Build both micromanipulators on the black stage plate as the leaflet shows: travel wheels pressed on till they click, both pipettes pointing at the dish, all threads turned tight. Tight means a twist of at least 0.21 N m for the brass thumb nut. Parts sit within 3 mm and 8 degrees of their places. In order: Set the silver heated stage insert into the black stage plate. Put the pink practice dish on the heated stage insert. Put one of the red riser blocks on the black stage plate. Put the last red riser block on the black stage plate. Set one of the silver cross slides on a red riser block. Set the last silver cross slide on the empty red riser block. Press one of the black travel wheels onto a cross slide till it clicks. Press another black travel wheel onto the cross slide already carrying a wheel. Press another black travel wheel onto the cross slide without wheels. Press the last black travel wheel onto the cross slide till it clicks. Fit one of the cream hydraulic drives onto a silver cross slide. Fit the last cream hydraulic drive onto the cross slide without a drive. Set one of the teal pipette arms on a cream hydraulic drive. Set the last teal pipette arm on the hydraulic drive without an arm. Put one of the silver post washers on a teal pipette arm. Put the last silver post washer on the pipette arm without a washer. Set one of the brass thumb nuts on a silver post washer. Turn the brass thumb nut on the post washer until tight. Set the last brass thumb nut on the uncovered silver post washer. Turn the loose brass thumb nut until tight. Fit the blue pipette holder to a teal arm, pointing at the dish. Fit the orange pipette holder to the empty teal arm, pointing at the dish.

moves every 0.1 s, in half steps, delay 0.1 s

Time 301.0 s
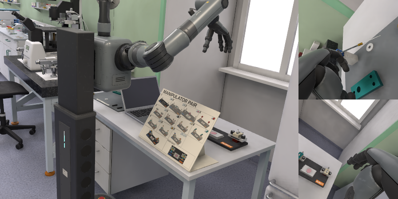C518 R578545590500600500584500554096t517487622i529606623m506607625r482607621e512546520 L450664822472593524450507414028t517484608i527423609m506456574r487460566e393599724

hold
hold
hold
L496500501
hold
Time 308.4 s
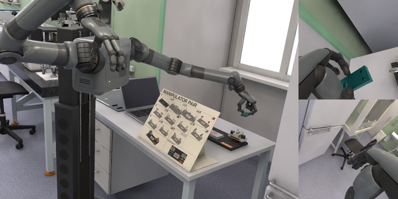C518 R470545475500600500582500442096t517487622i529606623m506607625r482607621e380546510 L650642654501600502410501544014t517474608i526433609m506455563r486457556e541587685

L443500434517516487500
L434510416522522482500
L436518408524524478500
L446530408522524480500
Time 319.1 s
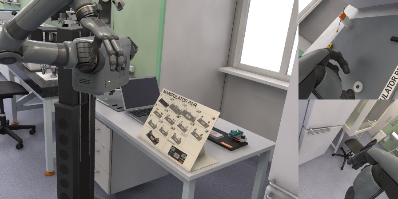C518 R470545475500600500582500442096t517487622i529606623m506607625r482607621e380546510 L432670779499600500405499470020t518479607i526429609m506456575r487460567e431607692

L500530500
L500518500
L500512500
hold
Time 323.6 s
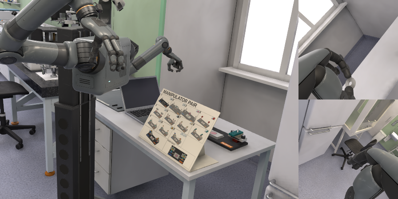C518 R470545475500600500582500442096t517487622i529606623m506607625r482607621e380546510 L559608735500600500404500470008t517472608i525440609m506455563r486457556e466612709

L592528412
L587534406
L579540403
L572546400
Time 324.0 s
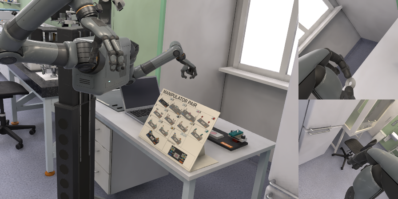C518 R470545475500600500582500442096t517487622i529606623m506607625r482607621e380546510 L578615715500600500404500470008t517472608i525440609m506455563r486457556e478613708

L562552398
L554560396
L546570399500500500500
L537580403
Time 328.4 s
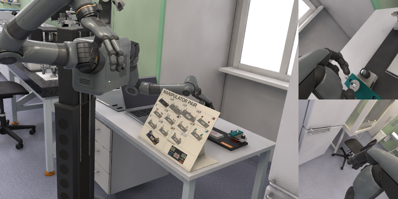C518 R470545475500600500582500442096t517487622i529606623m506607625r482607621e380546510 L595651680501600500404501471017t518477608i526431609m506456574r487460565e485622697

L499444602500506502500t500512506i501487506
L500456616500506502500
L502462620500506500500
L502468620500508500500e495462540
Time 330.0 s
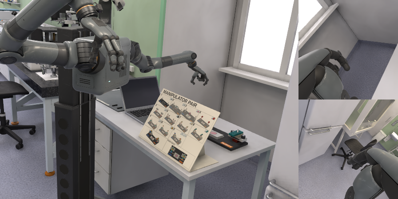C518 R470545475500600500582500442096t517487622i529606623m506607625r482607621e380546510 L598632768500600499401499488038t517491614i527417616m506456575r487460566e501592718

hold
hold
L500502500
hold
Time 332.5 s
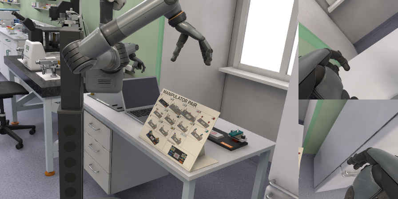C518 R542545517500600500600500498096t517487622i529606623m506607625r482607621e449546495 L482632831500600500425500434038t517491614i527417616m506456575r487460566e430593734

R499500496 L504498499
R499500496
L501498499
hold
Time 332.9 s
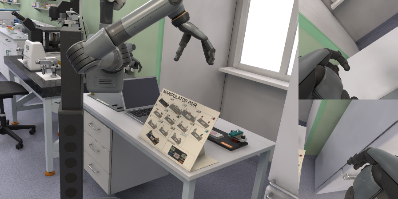C518 R543545517500600501600500499096t517487622i529606623m506607625r482607621e450546495 L480632831500600500426500433038t517491614i527417616m506456575r487460566e430593734

hold
hold
hold
L493502510507500496500
L483510522514500492500
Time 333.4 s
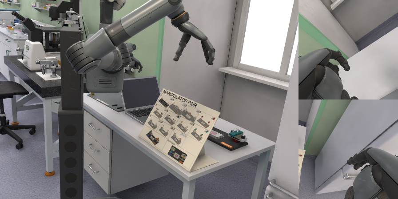C518 R543545518500600500600500499096t517487622i529606623m506607625r482607621e449546495 L481632831500600500426500433038t517491614i527417616m506456575r487460566e429593734

L464532532528498483500
L453554532544496474500
L455572500556494468500
L467574460560492467500
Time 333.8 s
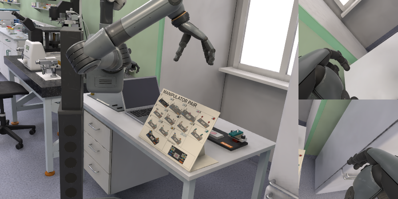C518 R543545518500600500600500499096t517487622i529606623m506607625r482607621e450546495 L473643837517594530430533436038t517491614i527417616m506456575r487460566e422606723

L477564442553492471500
L489552440543494475500
L496550448536496479500e485538428
L498552463526496483500e509532449
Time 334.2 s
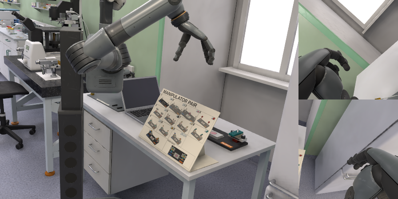C518 R543545517500600501600500499096t517487622i529606623m506607625r482607621e450546495 L469654826530574560442564450038t517491614i527417616m506456575r487460566e416620702

L499546479519498487500e533530468
L500528489510500493500e528522483
Le511508494
hold
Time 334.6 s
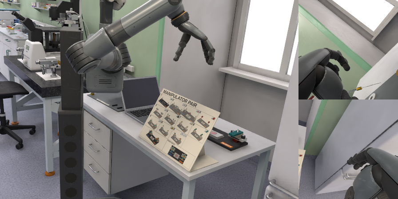C518 R543545518500600500600500499096t517487622i529606623m506607625r482607621e450546495 L469661823534567567447572455038t517491614i527417616m506456575r487460566e421625698

L500500500500500500500
hold
hold
L508502506t500502504i500497504
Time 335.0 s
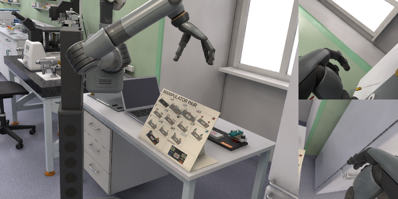C518 R543545518500600500600500499096t517487622i529606623m506607625r482607621e449546495 L469661823534567567447572455038t517491614i527417616m506456575r487460566e421625698

L517504514t500506508i501493509
L521508519t500505508
L521508519i500497504
L520506517
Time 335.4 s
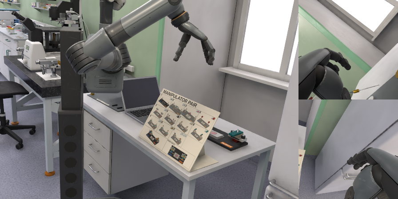C518 R543545518500600500600500499096t517487622i529606623m506607625r482607621e449546495 L474662827534567567447572455047t517496623i528409625m506456575r487460566e426624702

L514504511t500501501
L508502506t500502500
hold
hold
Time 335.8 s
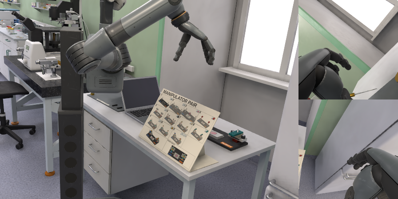C518 R543545518500600500600500499096t517487622i529606623m506607625r482607621e449546495 L476663829534567567447572455049t517498623i528409625m506456575r487460566e428624704

hold
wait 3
L499498499
hold
hold
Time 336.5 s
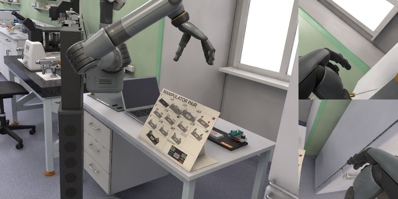C518 R543545518500600500600500499096t517487622i529606623m506607625r482607621e449546495 L475662828534567567447572455049t517498623i528409625m506456575r487460566e427624703

hold
L501502501
L506504506
L510502507
L510502507
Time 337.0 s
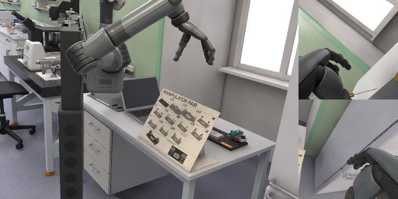C518 R543545518500600500600500499096t517487622i529606623m506607625r482607621e450546495 L477663829534567567447572455049t517498623i528409625m506456575r487460566e429624705

L508504506
L508502506
L507502504
L504504504
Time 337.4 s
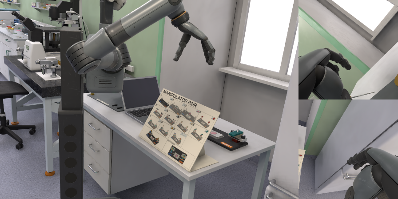C518 R543545518500600500600500499096t517487622i529606623m506607625r482607621e449546495 L478664831534567566447572455049t517498623i528409625m506456575r487460566e431624706

L501506501
L500506500
L500500500
hold
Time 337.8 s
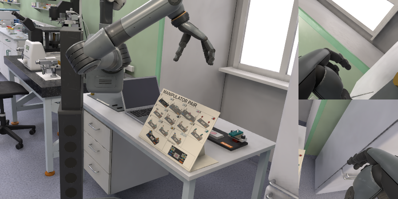C518 R543545517500600501600500499096t517487622i529606623m506607625r482607621e449546495 L479664831534567566447572455048t517497623i528409625m506456575r487460566e431624706

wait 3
Lt500501500
hold
L500502500
L500504500
L497504497
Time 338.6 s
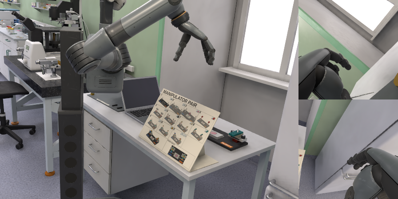C518 R543545517500600501600500499096t517487622i529606623m506607625r482607621e449546495 L479664831534567567447572455048t517497623i528409625m506456575r487460566e432624706

L492504494
L486504489
L479502484t500504500
L473502478
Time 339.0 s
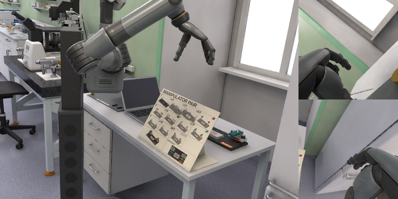C518 R543545518500600500600500499096t517487622i529606623m506607625r482607621e449546495 L476664829534567567447572455046t517495624i528409625m506456575r487460566e429624704

L471502476t500505500
L466502471t500505500
L464504468t500506499
L465504470
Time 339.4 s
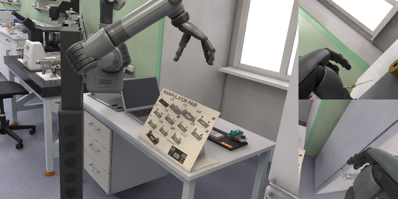C518 R543545517500600500600500499096t517487622i529606623m506607625r482607621e449546495 L468664822533567567447572455046t517495624i528409625m506456575r487460566e424626697

L466504474t500507499
L473504478t500508499
L480504483
L486504489t500508499
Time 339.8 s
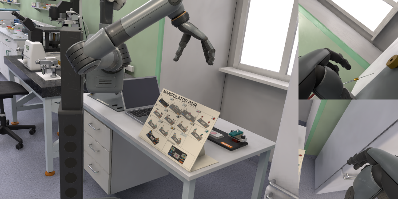C518 R543545517500600500600500499096t517487622i529606623m506607625r482607621e449546495 L463664818534567567447572455047t517496624i528409625m506456575r487460566e420627692

L490502493t500509499
L494492497
L497480500t500504499i500503497
L499472501491504506500t500494494i500508490e450474509
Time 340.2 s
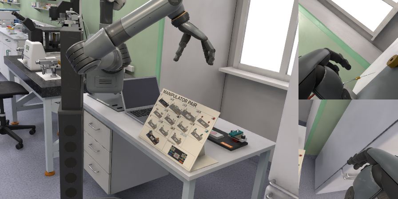C518 R543545518500600500600500499096t517487622i529606623m506607625r482607621e450546495 L462662817533567567447572455052t517502623i527411624m506456575r487460566e418626691

L499468499481508513500t500486488i499512485e425454523
L489472497470512518500t500485486i499510488e429446533
L480478497460514525500t500488490i499509494e449446545
L476492501450516532500t500491495i500503498
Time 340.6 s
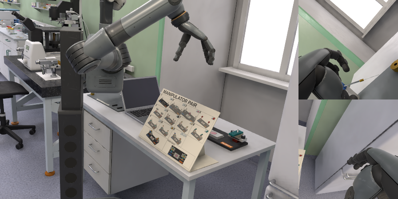C518 R543545517500600501600500499096t517487622i529606623m506607625r482607621e450546495 L459656816526586544432549446025t517483609i526426609m506456575r487460566e404616698

L474508505447518535500t500498499i500504500
L486522503450518535500t500500499i500501500
L503530497453516535500t500499499i500503499m500500499r500500499
L509536497464512529500t500497500i500501500m500500501r500500501
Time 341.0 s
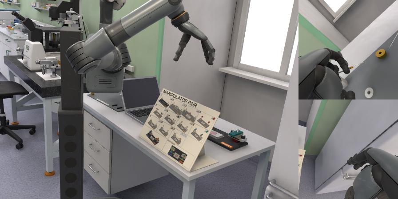C518 R543545518500600501600500499096t517487622i529606623m506607625r482607621e449546495 L456662815508599511418513444022t517481607i526428609m506456575r487460566e405604715

L507534499479508518500t500499500i500502500m500501500r500501500
L503524497489504508500i500500501m500500501r500500501
Lt500499500
L500500500i500499500
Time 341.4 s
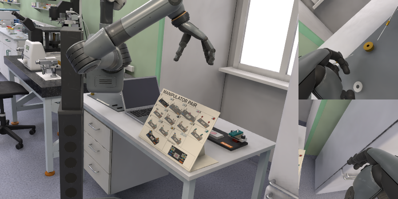C518 R543545518500600500600500499096t517487622i529606623m506607625r482607621e449546495 L457667814500600500415500447020t517479607i526429609m506456575r487460567e410601720

hold
hold
L501512501
L503524503
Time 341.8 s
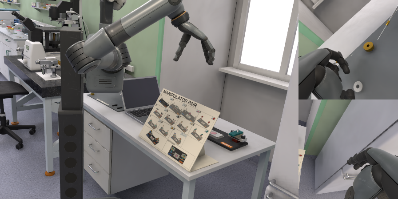C518 R543545518500600500600500499096t517487622i529606623m506607625r482607621e449546495 L457668815500600500415500447019t517478608i526429609m506456575r487460567e411602721

L503532503501502501500
L501534501
L500528500
L500518500
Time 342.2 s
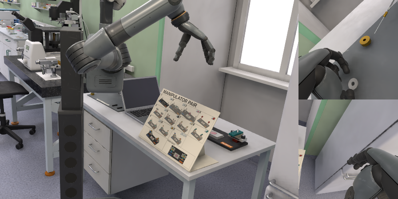C518 R543545518500600500600500499096t517487622i529606623m506607625r482607621e449546495 L457675815499600501415500447019t517478608i526429609m506456575r487460567e414604721

L500510500
L500506500
L500504500
hold
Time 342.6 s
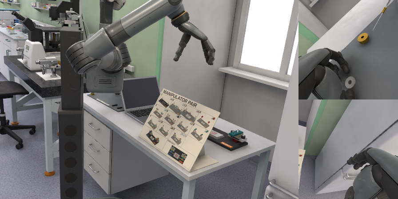C518 R543545518500600500600500499096t517487622i529606623m506607625r482607621e449546495 L458676815499600501415500447019t517478608i526429609m506456575r487460567e415604721

Lt500499500i500501500
Lt500493500i499507500
Lt500488500i499511500
Li499511500
Li500505500
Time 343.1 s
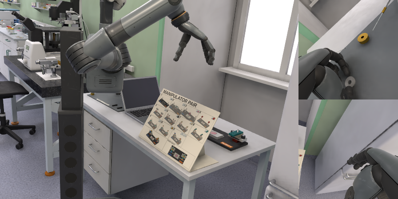C518 R543545517500600501600500499096t517487622i529606623m506607625r482607621e449546495 L458676815499600501415500447008t517471609i525437610m506456575r487460567e415604721

Lt501505499i500501499m500500499r500500499
Lt501503498i500503498m500500498r500500498
Lt501502498i500503498m500500497r500500497
Lm500500497r500500497
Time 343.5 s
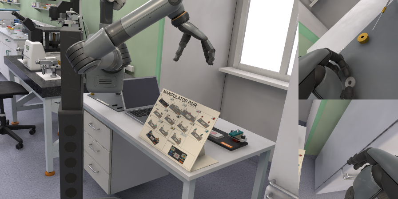C518 R543545518500600500600500499096t517487622i529606623m506607625r482607621e449546495 L458676815499600501415500447010t518474607i525439608m506456573r487460565e415604721

Lt500497499i500503499m500500497r500500497
Lm500500497r500500497
Lt500496499i500504499m500500497r500500497
Lt500496499i499506498m500500497r500500497
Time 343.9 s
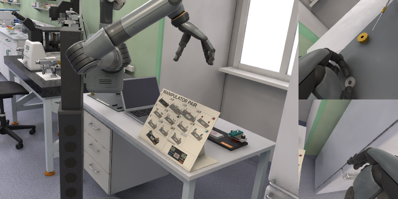C518 R543545517500600501600500499096t517487622i529606623m506607625r482607621e449546495 L457676815499600501415500447009t518472607i525438608m506456570r487460561e415604721

L500500500t500495498m500500497
L503484500i499507497m500500497r500499498
L506462497
L521430488m500500497r500499498
